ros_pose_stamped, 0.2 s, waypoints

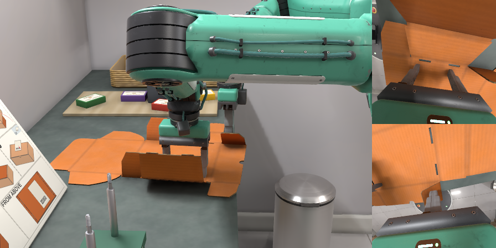R 467 -103 46, -2 9 -100, 13 -99 -9, 0. L 525 85 15, 0 1 -100, 99 13 0, 74. Base. Camera 195 1018 518, 31 -88 -36, -95 -32 -3
right_pose: {position: {x: 0.4669, y: -0.1034, z: 0.0462}, orientation: {x: -0.997, y: -0.067, z: 0.005, w: 0.046}}
right_gripper: {position: 0.0000}
left_pose: {position: {x: 0.5245, y: 0.0847, z: 0.0148}, orientation: {x: -0.658, y: -0.753, z: -0.002, w: 0.002}}
left_gripper: {position: 0.0744}
base: {forward: 0.0000, left: 0.0000, turn_left: 0.000}

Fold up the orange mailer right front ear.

right_pose: {position: {x: 0.4656, y: -0.0955, z: 0.0234}, orientation: {x: -0.996, y: -0.068, z: 0.006, w: 0.049}}
left_pose: {position: {x: 0.5246, y: 0.0851, z: 0.0059}, orientation: {x: -0.659, y: -0.752, z: -0.002, w: 0.004}}
left_gripper: {position: 0.0753}
base: {forward: -0.0001, left: -0.0002, turn_left: -0.001}
